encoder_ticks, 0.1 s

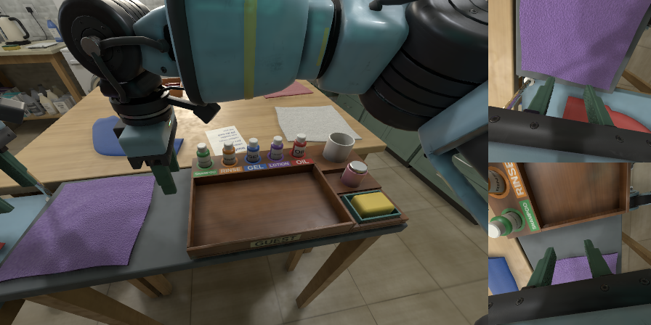R joints 148 -1 -94 78 -67 90 -13, 481 82 97, 0 1 -100, -100 -2 0, 45. L joints 138 62 -83 106 102 -107 -43, 485 340 94, -1 0 -100, -100 -1 1, 46. Torso joints 280. Base. Head -9 42. Camera 234 -14 337, 73 -11 -67, -15 -99 0
3729,2033,974,2934,1291,3068,1903,45,3618,2751,1106,3252,3207,835,1557,46,280,0,0,2048,1948,2526

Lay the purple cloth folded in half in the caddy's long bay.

3729,2033,974,2934,1291,3068,1903,45,3617,2743,1108,3255,3209,836,1568,46,280,0,6,2048,1948,2526
